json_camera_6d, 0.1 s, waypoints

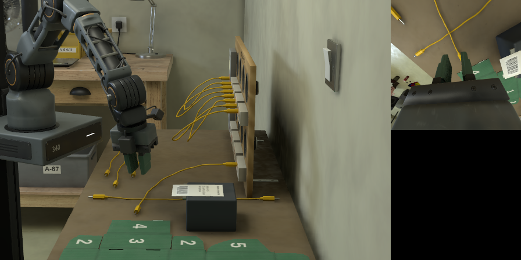R -134 86 1552, 12 91 40, 93 4 -37, 23. Base. Camera 568, 1 -97 -25
{"arm": {"position": [-0.134, 0.086, 1.552], "rotation": [0.355, -0.413, 0.839, 0.927, 0.043, -0.372], "gripper": 0.023}, "base": [0.000, 0.000, 0.000]}

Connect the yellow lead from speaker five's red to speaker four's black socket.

{"arm": {"position": [-0.134, 0.106, 1.536], "rotation": [0.186, -0.267, 0.945, 0.982, 0.036, -0.183], "gripper": 0.023}, "base": [0.000, 0.000, 0.000]}
